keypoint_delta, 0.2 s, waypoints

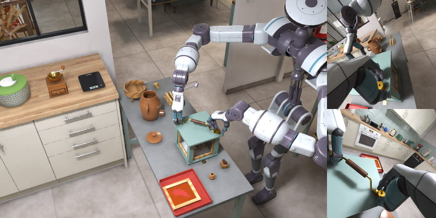R 78 1288 1375, 1 100 0, -26 0 -97, 18, tips 20 39 152, 34 76 154, 9 78 154. L 306 1291 1285, 1 100 0, 76 -1 -65, 36, tips 21 -31 153, 34 -85 154, 11 -90 156. Base. Camera 1514, -1 66 75, 100 1 0

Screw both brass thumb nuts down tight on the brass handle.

R503501500501499482497499516t505521493i498489497m500490496 L499500495502501515492500483t500500500i500500500m497508497 B500500500
